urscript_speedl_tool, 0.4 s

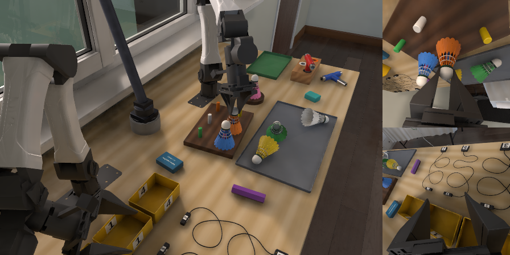R -119 511 349, 80 59 9, -2 18 -98, 75. L 134 534 790, 13 91 -40, 95 0 30, 25. Camera 624, 0 60 80, 100 0 0

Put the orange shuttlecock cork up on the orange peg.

speedl(in_tool([0.000, 0.000, 0.000, 0.00, 0.00, 0.00]), a=5) # right
rq_move(0) # right
speedl(in_tool([-0.023, 0.003, -0.106, -0.08, 0.03, -0.20]), a=5) # left
rq_move(179) # left
